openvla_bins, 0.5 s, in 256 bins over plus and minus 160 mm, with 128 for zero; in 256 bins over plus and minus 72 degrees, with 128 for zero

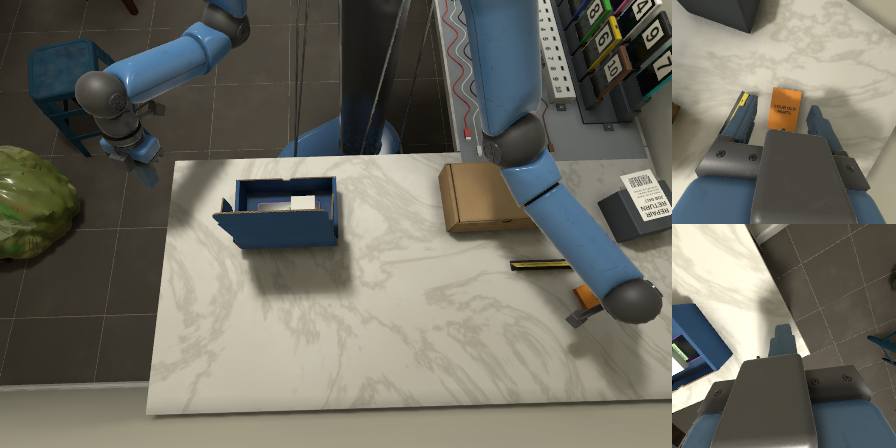R -406 -97 803, -6 54 84, -96 -26 9, 0. L 585 138 782, 49 7 87, 36 89 -28, 72. Base. Camera 857, -1 -31 -95

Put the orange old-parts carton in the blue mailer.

128 128 128 128 128 128 0 130 130 132 128 128 128 195 128 128 128
